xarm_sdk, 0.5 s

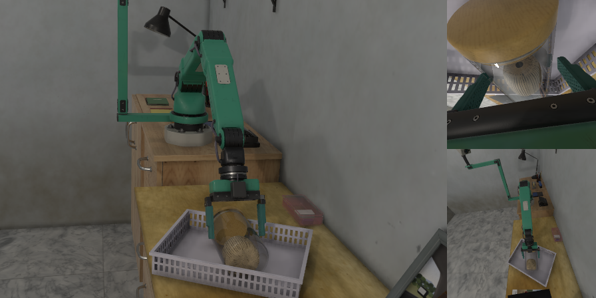R 684 -5 813, 45 0 -89, 1 100 0, 110. Camera 1659 -310 1314, -93 25 -28, 24 97 6
arm.set_servo_cartesian([683.8, -5.0, 812.8, -179.9, 27.1, 179.7])
arm.set_gripper_position(850)

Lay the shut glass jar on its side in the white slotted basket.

arm.set_servo_cartesian([653.0, -4.7, 915.4, -180.0, 27.0, 179.7])
